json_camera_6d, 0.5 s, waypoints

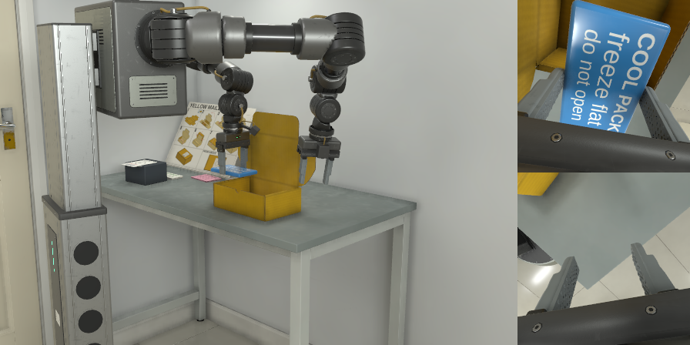R 156 19 1723, -12 94 33, 97 3 25, 60. L -84 -14 2004, 0 98 21, -70 15 -70, 84. Base. Camera 525, 0 -98 -21
{"right": {"position": [0.156, 0.019, 1.723], "rotation": [-0.224, -0.350, 0.910, 0.968, 0.031, 0.250], "gripper": 0.060}, "left": {"position": [-0.084, -0.014, 2.004], "rotation": [0.715, 0.151, -0.683, -0.699, 0.151, -0.699], "gripper": 0.084}, "base": [0.000, 0.000, 0.000]}

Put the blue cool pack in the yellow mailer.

{"right": {"position": [0.156, 0.019, 1.723], "rotation": [-0.223, -0.351, 0.909, 0.968, 0.032, 0.250], "gripper": 0.060}, "left": {"position": [-0.012, 0.054, 1.941], "rotation": [0.712, 0.146, -0.687, -0.702, 0.149, -0.696], "gripper": 0.079}, "base": [0.000, 0.000, 0.000]}
